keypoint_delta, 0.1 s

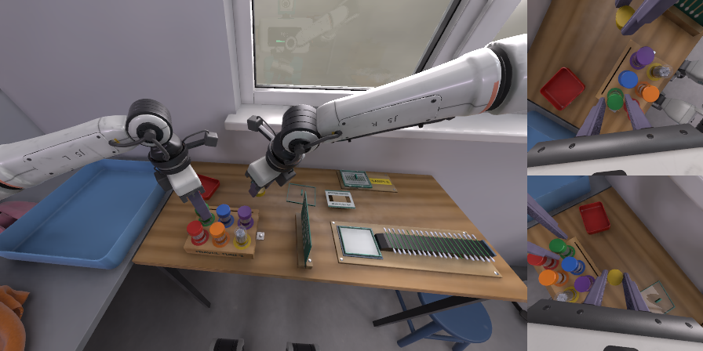R -12 380 338, -28 90 32, 75 0 66, 36. L -168 397 281, 7 100 5, 58 0 -81, 46. Base. Camera 490, 0 70 72, 100 0 0

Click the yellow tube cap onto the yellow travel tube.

R485476459507500505493500492 L500499500 B500500500
